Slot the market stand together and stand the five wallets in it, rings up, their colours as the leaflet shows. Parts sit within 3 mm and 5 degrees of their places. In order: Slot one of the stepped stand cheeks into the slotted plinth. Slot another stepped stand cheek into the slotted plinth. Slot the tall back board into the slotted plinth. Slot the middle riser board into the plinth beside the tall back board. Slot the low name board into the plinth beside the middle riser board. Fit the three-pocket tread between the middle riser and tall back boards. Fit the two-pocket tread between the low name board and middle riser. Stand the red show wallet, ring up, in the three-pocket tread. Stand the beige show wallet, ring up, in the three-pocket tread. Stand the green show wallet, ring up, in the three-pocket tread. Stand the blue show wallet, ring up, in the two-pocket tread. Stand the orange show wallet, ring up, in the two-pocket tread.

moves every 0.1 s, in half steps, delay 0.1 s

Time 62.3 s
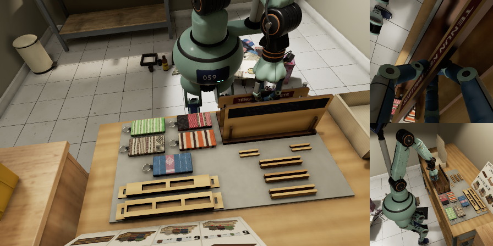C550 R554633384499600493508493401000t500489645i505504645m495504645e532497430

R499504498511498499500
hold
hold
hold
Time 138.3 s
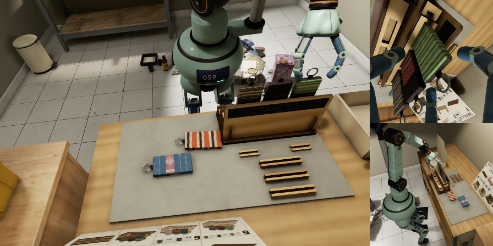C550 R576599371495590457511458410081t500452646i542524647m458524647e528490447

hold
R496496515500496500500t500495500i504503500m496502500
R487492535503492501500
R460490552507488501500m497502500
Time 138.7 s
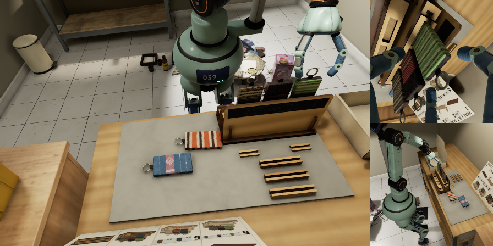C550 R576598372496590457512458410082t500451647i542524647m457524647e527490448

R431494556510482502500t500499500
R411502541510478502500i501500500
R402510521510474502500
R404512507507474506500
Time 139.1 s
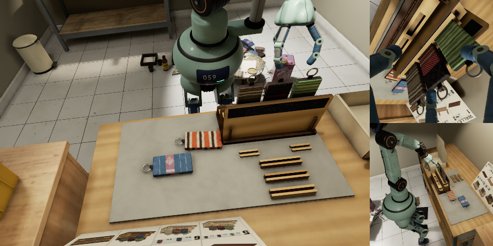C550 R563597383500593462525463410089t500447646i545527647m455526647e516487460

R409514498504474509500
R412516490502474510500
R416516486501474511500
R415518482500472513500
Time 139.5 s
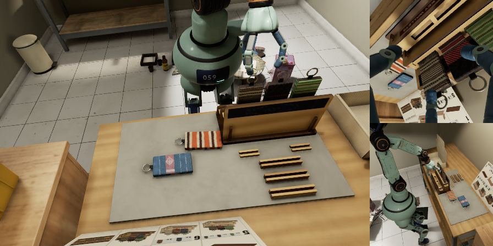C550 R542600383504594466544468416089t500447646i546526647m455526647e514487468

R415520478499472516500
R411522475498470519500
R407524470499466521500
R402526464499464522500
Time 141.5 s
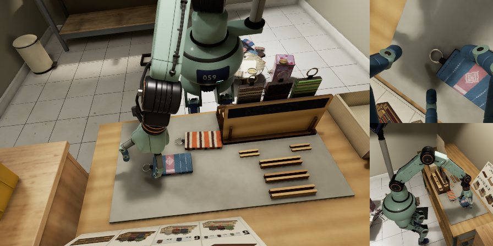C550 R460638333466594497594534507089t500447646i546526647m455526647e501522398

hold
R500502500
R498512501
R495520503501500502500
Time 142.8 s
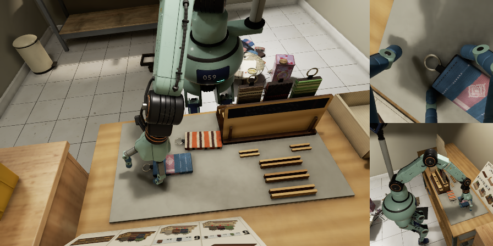C550 R460647333465594497594535507089t500447646i546526646m455526647e500527395

R504504500t500507499i489495499m510495499
Rt500511498i485492497m515492497
R504502500
R504502500t500509499i486494498m514493498
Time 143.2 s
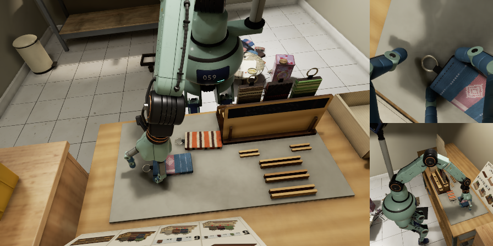C550 R460647333466594497594535507071t500457646i539521646m461521646e500527394

Rt500496502i498503501m502503501
Rt500494502
R498492501501500493500i498505501m502505501
R500484500500500487500
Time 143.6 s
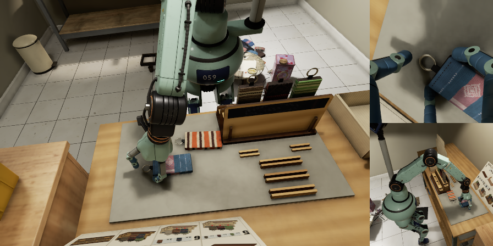C550 R461647333465594497593535507067t500460646i538519646m462519647e501527394

R502474499501500482500i497502500
R505466502502500477500
R510460502504500470500i496500500m503500499
R516460501504498465500m504499499
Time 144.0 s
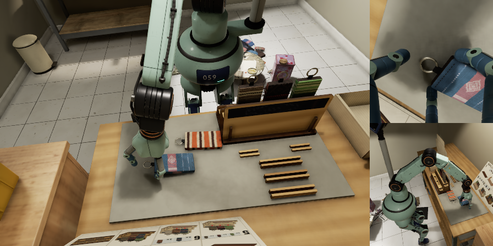C550 R462642333478598498597522507071t500458647i538523647m462523647e498524397

R522458501502498462500i496499500
R532460503502500457500i496498499
R539464504504500456500m504499499
R546470503504500456500i495498499m504498499
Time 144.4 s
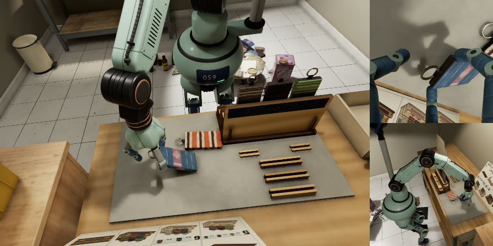C550 R468633334506600500600494508070t500458647i538523647m462523647e494522400

R552474502503500454500m505498499
R549474506503500459500
R531456514502504477500i495499499
R514434526504512494500
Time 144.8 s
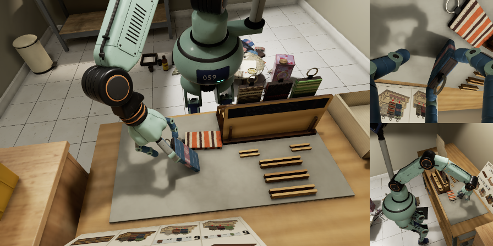C550 R477628334533594502594467507069t500458647i537522647m463521646e490524400

R514416544503520503500i495499499
R524412562503528507500m505499500
R538422573504534509500
R548434579504540509500
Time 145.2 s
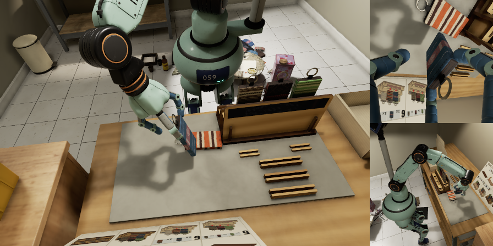C550 R482612341537593500593463496068t500458647i536521646m463521646e496509413

R558448581504542509500
R569460583504544509500
R575472582502548510500
R581482579502550508500m504500499
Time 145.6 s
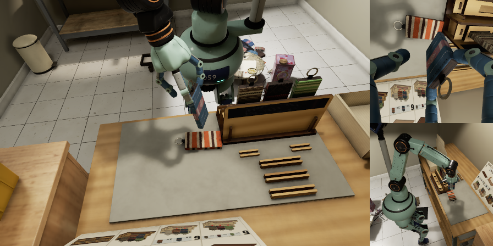C550 R495598361527596490588471463067t500458647i536521646m464521647e509493436

R586490575501550506500
R582496568498548505500i497499500m503500499
R578500559497544503500
R571504549496538502500
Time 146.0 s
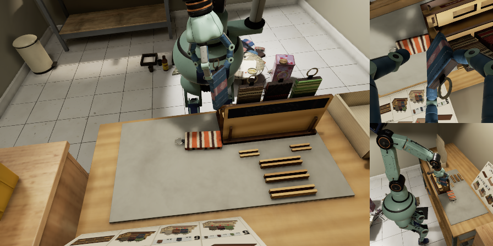C550 R513595377515597480570476432066t500458647i535521646m465521646e519487461

R566508538496534500500m502500500
R561510531497530499500i498500500m502500500
R556510527497526499500m502500500
R555510523495524498500
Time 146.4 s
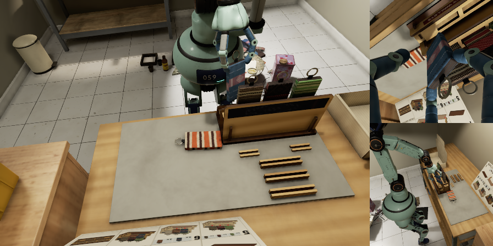C550 R528597386507596474550474417067t500458647i536520647m464521646e517487474

R553512519495524498500
R550514517497522499500
R552514513497520497500
R554514512497520497500i495500500
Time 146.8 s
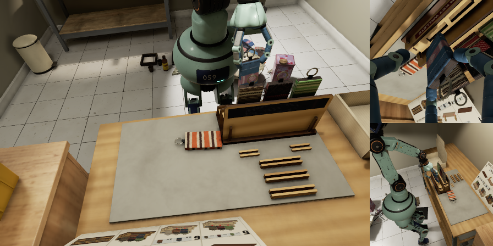C550 R539599391502595470535471411069t500458647i538521647m463521647e512487475

R558516511495520498500i495500499
R560518505495520498500
R564520501494520496500
R565522498494518496500i495499499m505499499
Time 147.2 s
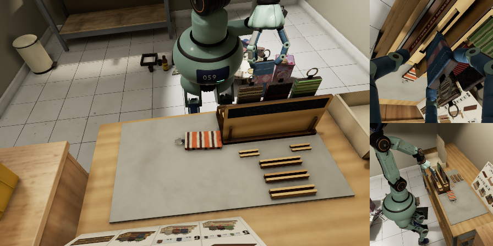C550 R552603393498594466521467408069t500458647i537521647m463521647e512487466

R556520496497514497500
R540514495497510499500
R521508497i494500499
R506502499
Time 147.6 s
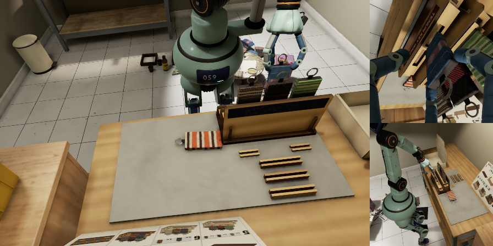C550 R564607392494593463511464407069t500458647i537521647m463521646e520488456

hold
Rm506499500
hold
hold
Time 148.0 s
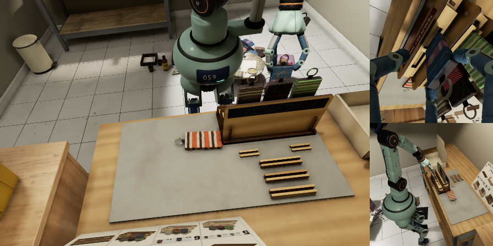C550 R564607392495593463511464407069t500458647i537521646m463521646e520488456

R501508497499500498500i494499499m506499499
R502514495499502498500
R502514495
R502510499m506499499
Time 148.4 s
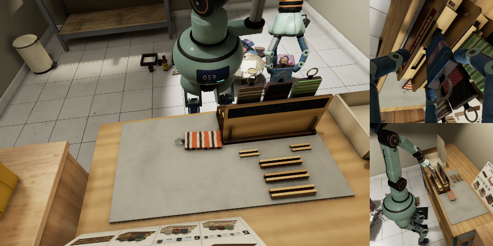C550 R565609391495593463510464407068t500458647i537521646m463521647e521488455

R502506504
R505502506
R508500507i494499500
R507502506m506499499
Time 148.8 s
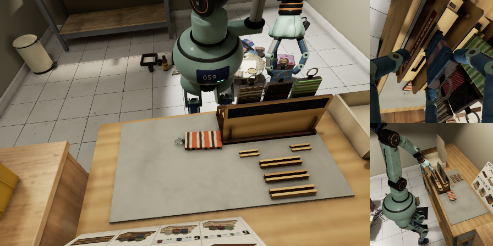C550 R565610392495593463509463407068t500458647i536521646m463521647e523488454

R503504501
R500506496
R498506486
R498506477
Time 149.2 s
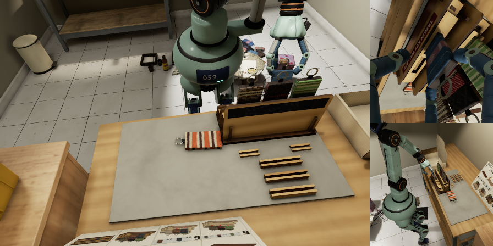C550 R566611392495593463509464407068t500458647i537521647m463521647e523489453

R499506474i494499499m506500499
R499506474
R501504478
R501504484
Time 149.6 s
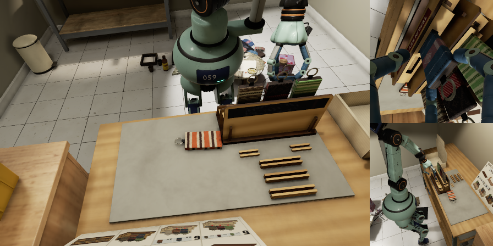C550 R566613387495593463509464407068t500458647i536521647m463521647e526489450

Ri494499499
Rm507499499
hold
hold
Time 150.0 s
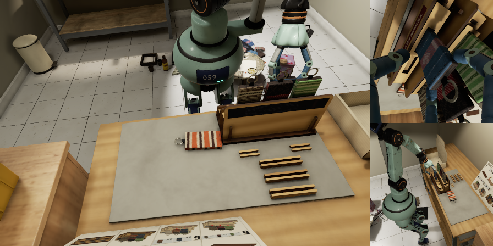C550 R566613385495593463509463407068t500458647i536521647m463522647e527490448

Rt500493500i502502499m501502499
Ri503503500m500503500
R500502500i503503500m499503500
Ri503502500m498502500
Ri503501500m498501500
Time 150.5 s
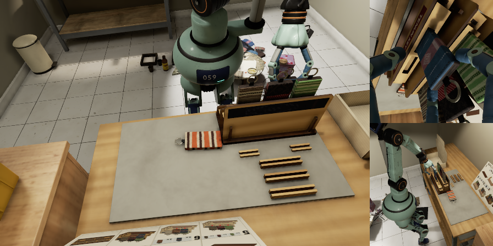C550 R566613385495593463509463407076t500452647i539524646m462524646e527490448

Rm497501500
Rm497500500
R501500502m498499500
R499496503
R498490501
R500480500
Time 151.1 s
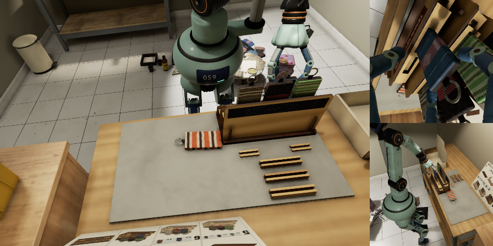C550 R566613385495593463509463407080t500451647i541524646m458524646e527490449

R500472500
R500476500
hold
hold
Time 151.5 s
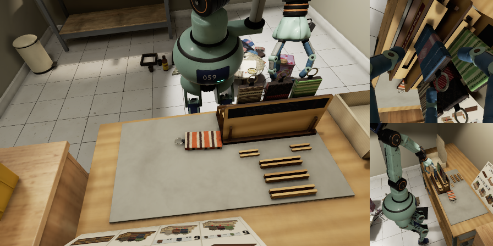C550 R566608385495593463509463407080t500451647i541524646m458524646e524489452

hold
R495492513503496501500t500496500i504502500m496502500
R484486527504492505500
R453490533505484511500i504502500
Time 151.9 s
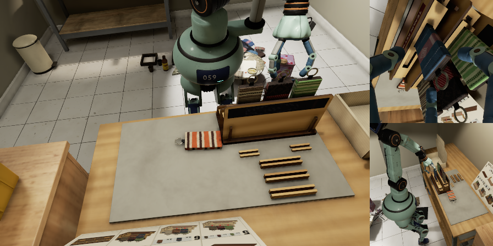C550 R566607386495593463511464407082t500451647i542525646m458524646e523489453

R426500526509476515500
R411512508513470518500t500499500
R407522490515464522500
R407528479517460523500
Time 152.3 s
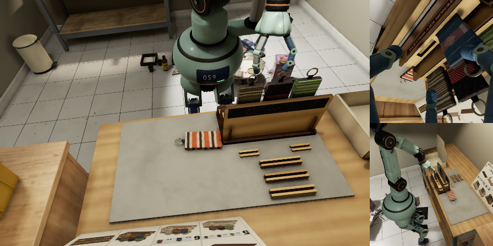C550 R551607391492594468530472409089t500448647i546527646m455526646e517487460

R412530472517460523500
R414534467520456524500
R414536463523452525500
R411538455524450524500
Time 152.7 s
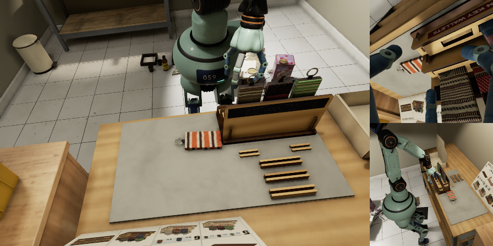C550 R531614386485596477561491421089t500447647i546527646m455526646e520488454

R412540448524450522500
R410544445526448523500
R412546444527448520500
R413548441528450518500
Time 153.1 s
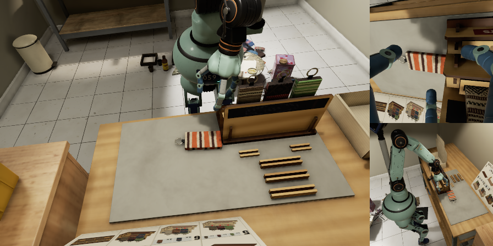C550 R512623376476596489586515451089t500447647i546527646m455526646e521493436

R416548438525456515500
R421546440521464512500
R431542446518470509500
R449534456512478508500
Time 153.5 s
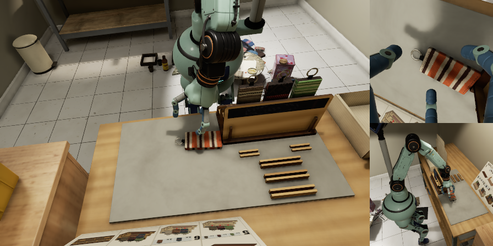C550 R493633363469595498594530487089t500447647i546527646m455526646e516503417

R465522468507488506500
R483510482502494504500
hold
R500502500
